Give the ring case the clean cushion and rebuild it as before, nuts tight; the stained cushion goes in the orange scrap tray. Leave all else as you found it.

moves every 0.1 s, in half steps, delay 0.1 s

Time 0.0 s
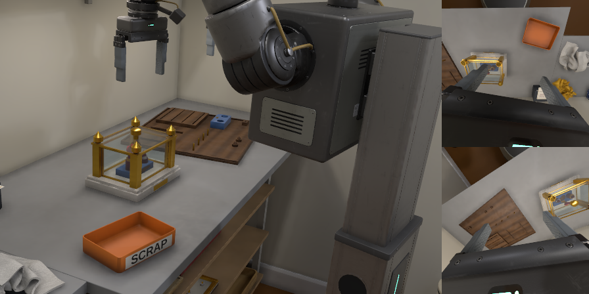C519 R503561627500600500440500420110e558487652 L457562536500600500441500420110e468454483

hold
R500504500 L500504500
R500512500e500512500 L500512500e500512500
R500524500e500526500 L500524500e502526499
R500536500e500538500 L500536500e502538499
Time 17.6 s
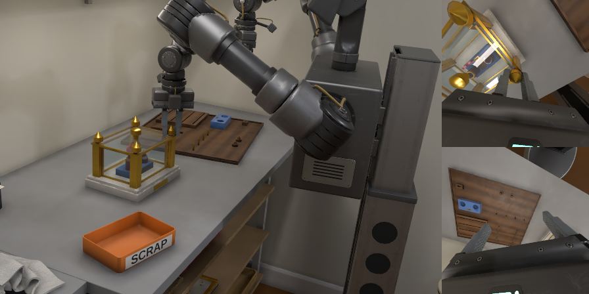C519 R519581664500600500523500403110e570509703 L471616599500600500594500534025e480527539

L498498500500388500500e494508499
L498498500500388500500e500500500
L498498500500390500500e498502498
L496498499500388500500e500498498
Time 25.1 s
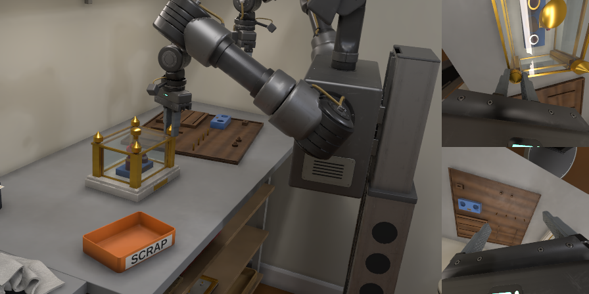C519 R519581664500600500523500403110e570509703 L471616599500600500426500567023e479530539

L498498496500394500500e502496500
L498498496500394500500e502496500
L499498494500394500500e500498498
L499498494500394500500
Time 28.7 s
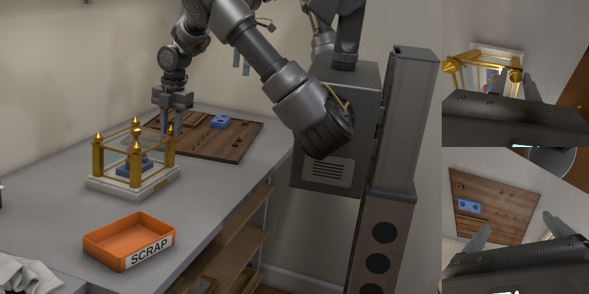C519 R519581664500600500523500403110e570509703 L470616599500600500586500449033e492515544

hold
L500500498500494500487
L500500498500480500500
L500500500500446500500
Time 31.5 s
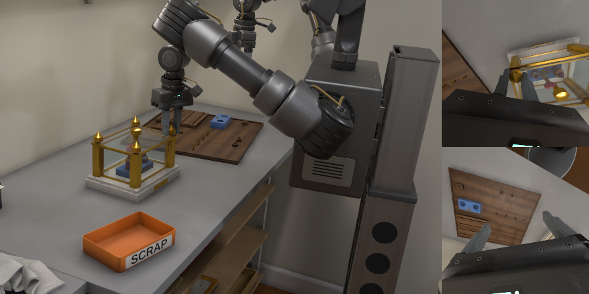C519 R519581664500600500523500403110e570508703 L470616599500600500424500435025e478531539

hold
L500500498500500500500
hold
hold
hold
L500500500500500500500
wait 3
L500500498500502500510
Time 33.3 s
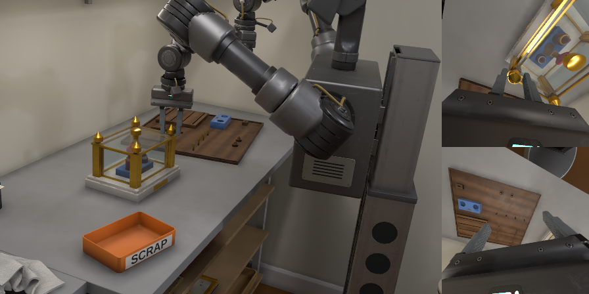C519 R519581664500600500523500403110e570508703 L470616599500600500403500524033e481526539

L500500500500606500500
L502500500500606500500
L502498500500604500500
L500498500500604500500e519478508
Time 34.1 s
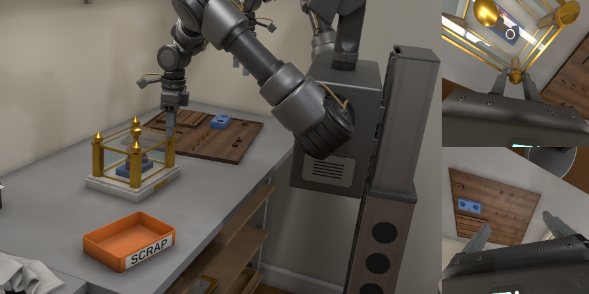C519 R519581664500600500523500403110e570508703 L470616599500600500515500599033e488519542

L500500498500606500500
L500500500500604500500e508490503
L500498500500604500500
L500498500500606500500e500500498
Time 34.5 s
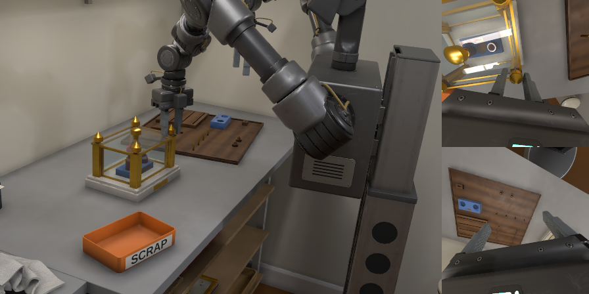C519 R519581664500600500523500403110e570508703 L470616599500600500586500551033e492515544

L500500500500606500500
L500502500500606500500e498502498
L500500500500606500500e496502497
L500500500500598500500e496502497
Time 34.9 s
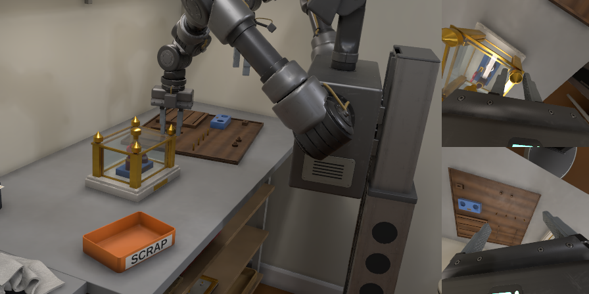C519 R519581664500600500523500403110e570509703 L471616599500600500599500484033e492515544

L500498500500562500500
L500500500500522500500
L500500500500504500500
hold
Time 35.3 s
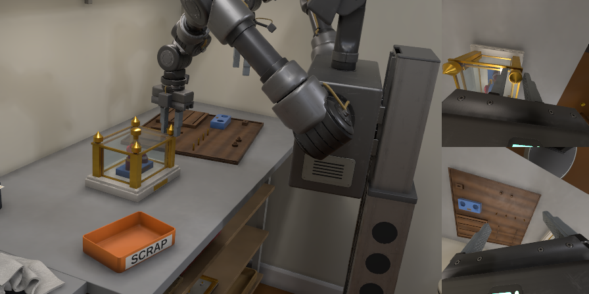C519 R519581664500600500523500403110e570508703 L470616599500600500586500449033e491515544

hold
L500500498500492500487
L500500498500480500500
L500500500500446500500
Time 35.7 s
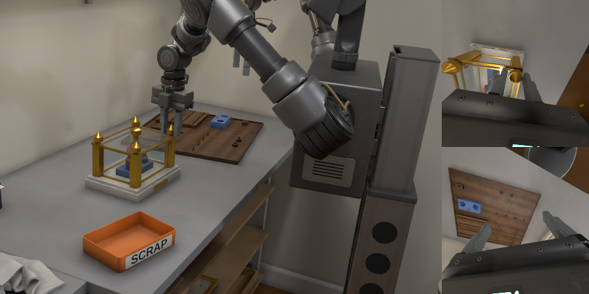C519 R519581664500600500523500403110e570508703 L470616598500600500588500452026e491515544

L500498500500414500500
L500498502500398500500
L498498502502394500495
L498498502502394500500
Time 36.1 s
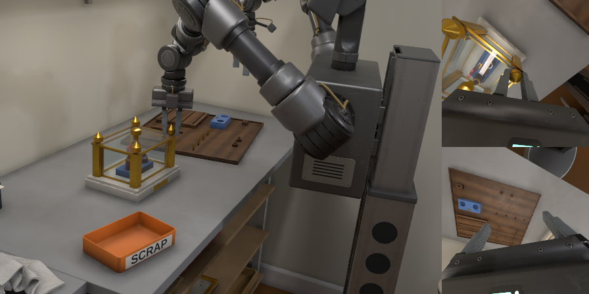C519 R519581664500600500523500403110e570508703 L471616598500600500597500522023e487520542

L498498500502392500500e485516492
L498498500500394500500
L496498501500392500500
L496498501500392500500
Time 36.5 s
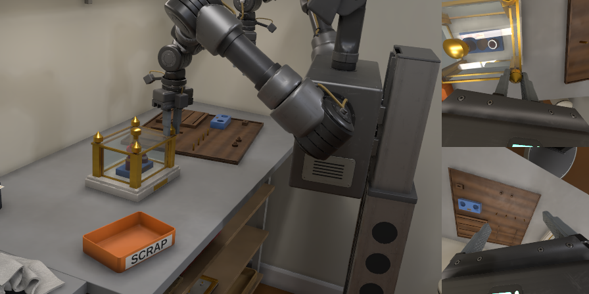C519 R519581664500600500523500403110e570509703 L471616599500600500552500585023e483524540

L496498499500392502500
L496498499500394502500e487516494
L496498497500394500500
L496498497500394500500
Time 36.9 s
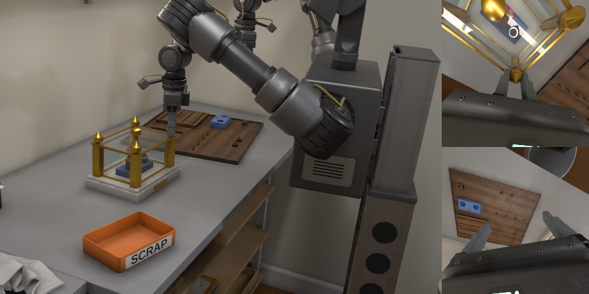C519 R519581664500600500523500403110e570508703 L471616599500600500477500597023e480528539

L496498497500392502500e491512495
L496498497500392502500e500498498
L495498495500392500500
L497498494500394500500e502496498
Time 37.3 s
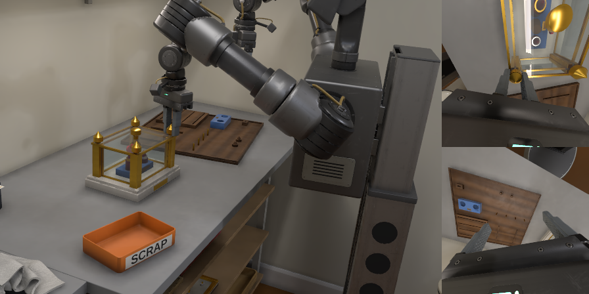C519 R519581664500600500523500403110e570508703 L471616599500600500420500560023e479530539

L497498494500394500500
L497498494500394500500e504496499
L497498494500394500500e504494499
L497498494500392500500
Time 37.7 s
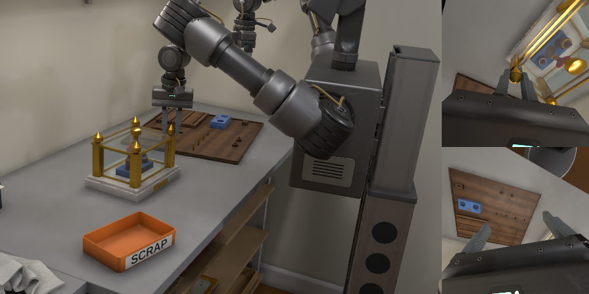C519 R519581664500600500523500403110e570509703 L471616599500600500401500485023e479530539

L499498494500400500500e496506499
L499498496500438500500
L499498496500476500500
hold
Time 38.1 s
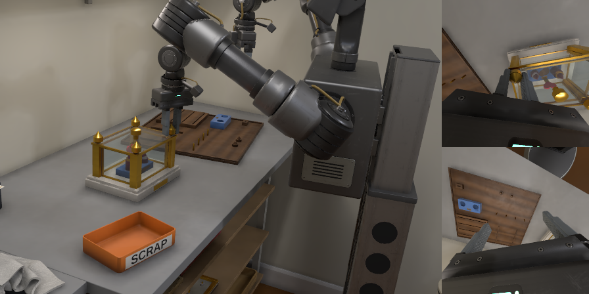C519 R519581664500600500523500403110e570509703 L470616599500600500425500434023e478531539

hold
L499498496500508500510
L499498496500520500500
L499498496498554500500e508486503
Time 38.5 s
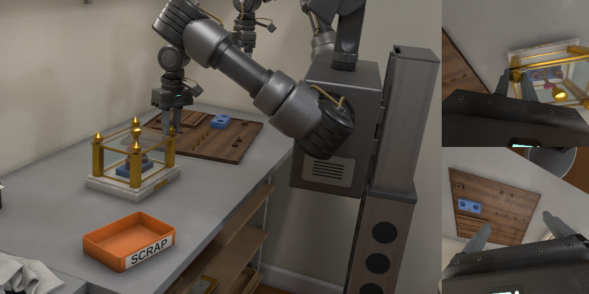C519 R519581664500600500523500403110e570509703 L470616599500600500423500436023e478531539

L502498498500588500500
L502500500500602500500e515478504
L500500500500604500500
L500500500500606500500
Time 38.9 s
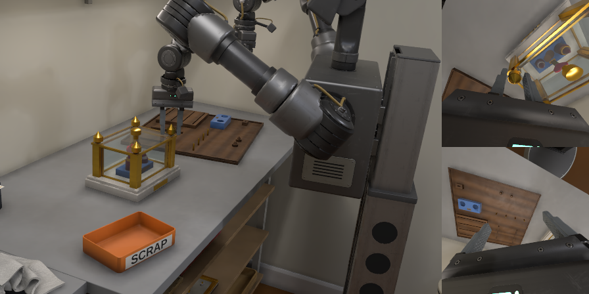C519 R519581664500600500523500403110e569508703 L470616599500600500400500494033e480527539

L500500500500606500500e517478506
L500500500500606500500
L502500500500604502500
L500500500500604502500e519478506
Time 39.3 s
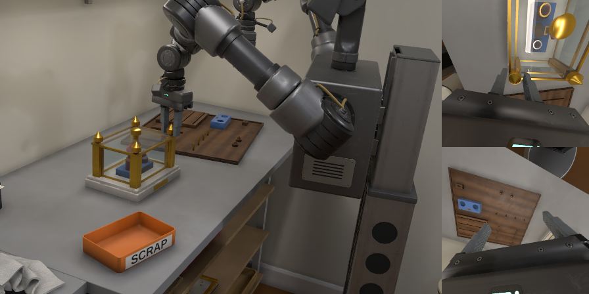C519 R519581664500600500523500403110e570508703 L470616599500600500426500567033e484523540

L500498500500606500500
L500498498500606500500
L500500500500604500500
L500500500500604500500e522480511
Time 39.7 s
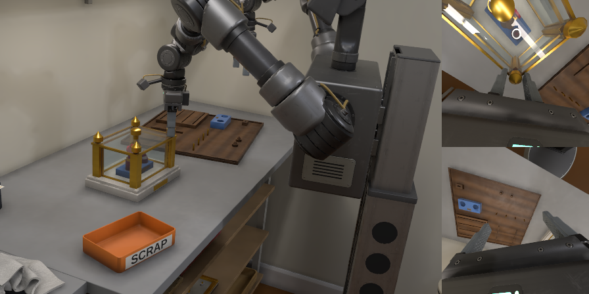C519 R519581664500600500523500403110e570509703 L470616599500600500496500600033e487519542

L500500500500606500500
L502500500500604500500e509492505
L500500500500604500500
L498500498500604500500e500500498
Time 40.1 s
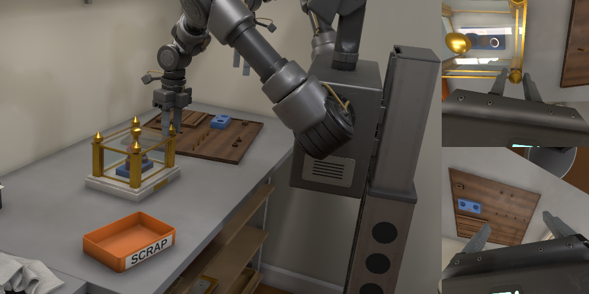C519 R519581664500600500523500403110e570508703 L471616599500600500568500573033e491516544

L500498498500604500500
L500500500500606500500e500500498
L500500500500606500500e498500498
L500500500500606500500e496502497
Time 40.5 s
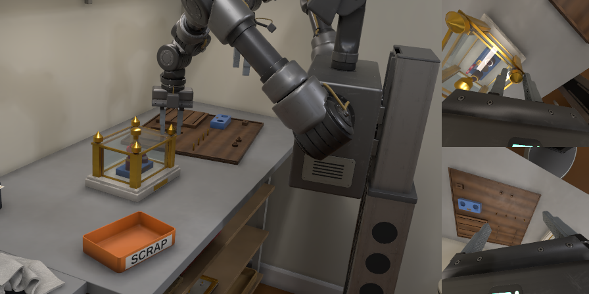C519 R519581664500600500523500403110e570509703 L470616599500600500600500503033e492515544

L500500500500598500500
L500500500500560500500
L502498500500522500500
hold
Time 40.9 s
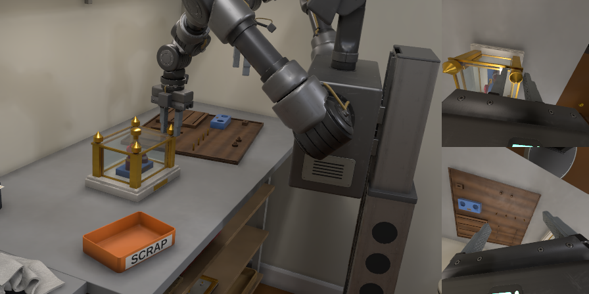C519 R519581664500600500523500403110e570508703 L470616599500600500586500449033e492515544

hold
L498500500500492500487
L498500500500480500500
L500500500500446500500
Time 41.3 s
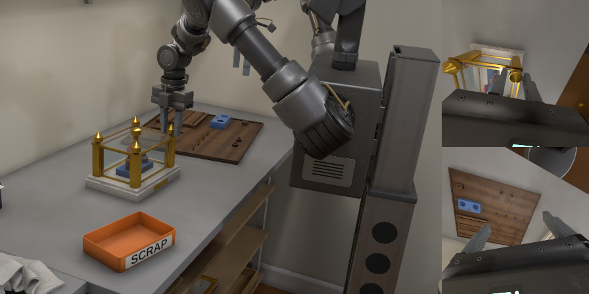C519 R519581664500600500523500403110e570508703 L470616599500600500588500452033e492515544

L500500500502414500500
L500500500502398500492
L498500500500394502500
L498500500500394500500e485516494
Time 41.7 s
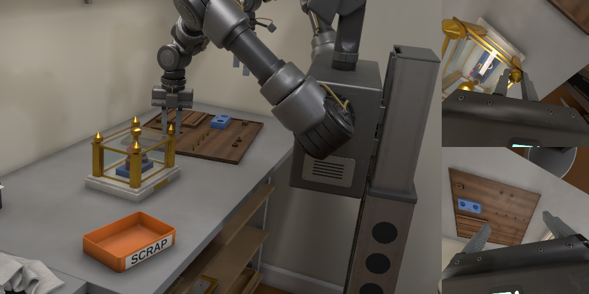C519 R519581664500600500523500403110e570508703 L471616598500600500597500523025e487519542

L498500500500394500500
L498500500500394502500
L496500501500394500500
L496500501500394500500
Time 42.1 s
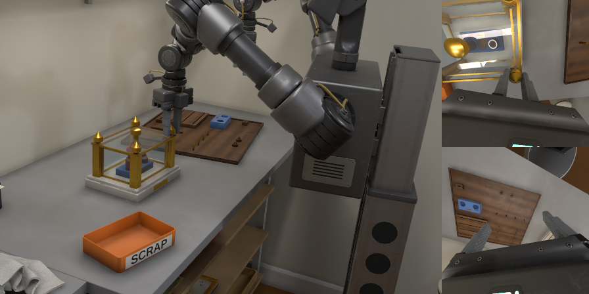C519 R519581664500600500523500403110e570508703 L471616599501600500552500586025e484523540

L496500501500396502500e487516494
L496500499500394502500
L496500499500394502500
L496500499500394500500
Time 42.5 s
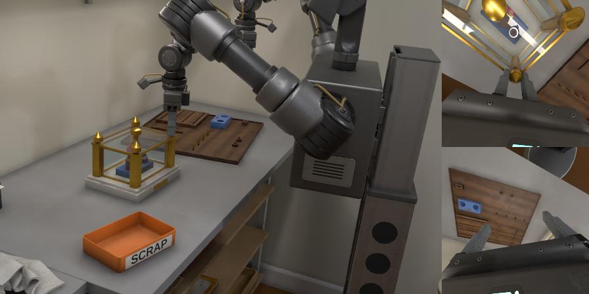C519 R519581664500600500523500403110e570509703 L471616599500600500486500599025e481526539

L496500499500394500500e488518498
L496500497500394500500e498504498
L496500497500394500500e500498498
L496500497500394502500e498502498
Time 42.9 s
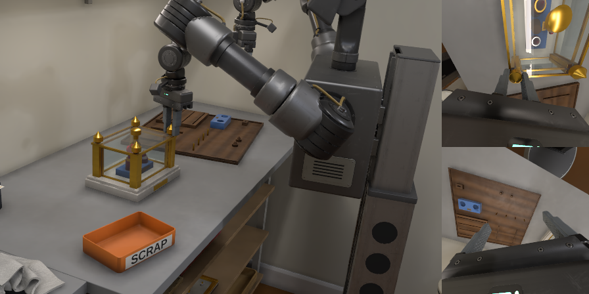C519 R519581664500600500523500403110e570509703 L471616599500600500420500560025e479529539

L498500496500392500500e500498500
L498500496500392500500
L498500496500394500500e502498500
L498500496500394500500
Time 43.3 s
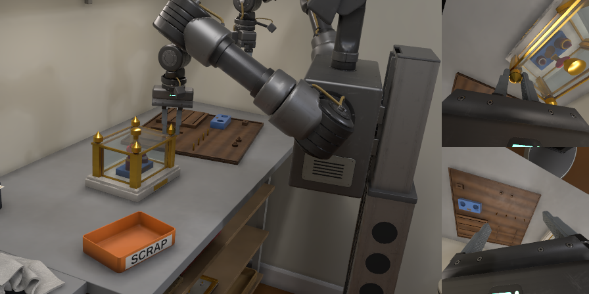C519 R519581664500600500523500403110e569508703 L471615599500600500401500485025e478530539

L499500496500402500500e496506501
L499500496500438500500
hold
L499500496500496500500
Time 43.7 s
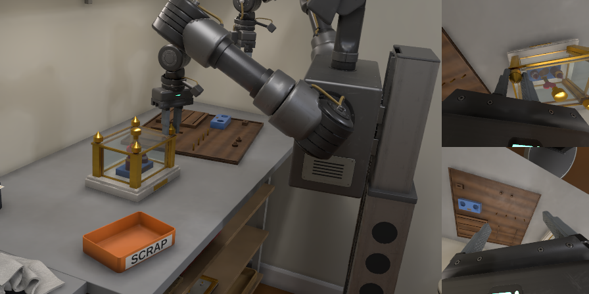C519 R519581664500600500523500403110e569508703 L470615599500600500425500434025e478530539

hold
L500500498
hold
hold
hold
L500500500500500500500
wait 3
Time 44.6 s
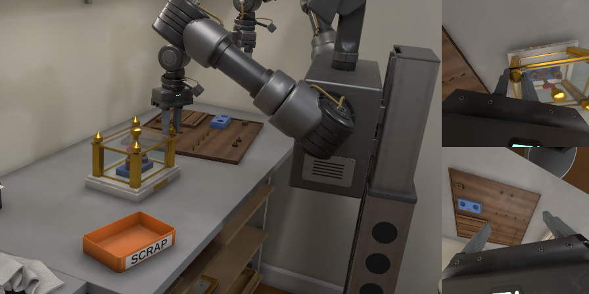C519 R519581664500600500523500403110e569508703 L470615599500600500426500433025e478531539

L500500498500502500510
L500500498500508500508
L500500496500520500500
L499500496500552500500
L499500496498586500500
